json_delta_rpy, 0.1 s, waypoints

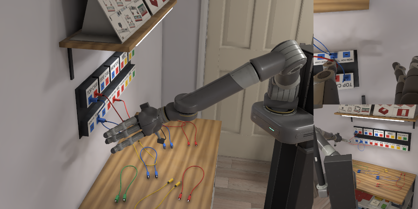R 832 26 1158, 77 -47 -44, 57 81 13, 152, tips 0 -96 175, 30 124 157, 0 90 179, -30 125 157. Base. Camera 1168 1229 1852, -34 -84 -42, -93 37 1

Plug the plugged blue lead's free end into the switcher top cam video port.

{"arm": {"position": {"x": 0.0, "y": -0.5, "z": -3.6}, "rotation": {"roll": 0.5, "pitch": -0.1, "yaw": -0.8}, "thumb": {"thumb_x": 0.0, "thumb_y": 1.6, "thumb_z": -0.5}, "index": {"index_x": 0.0, "index_y": 0.8, "index_z": -0.5}, "middle": {"middle_x": 0.0, "middle_y": -0.1, "middle_z": -0.1}, "ring": {"ring_x": 0.0, "ring_y": 0.0, "ring_z": 0.1}}, "base": {"forward": 0.0, "left": 0.0, "turn_left": -0.1}}
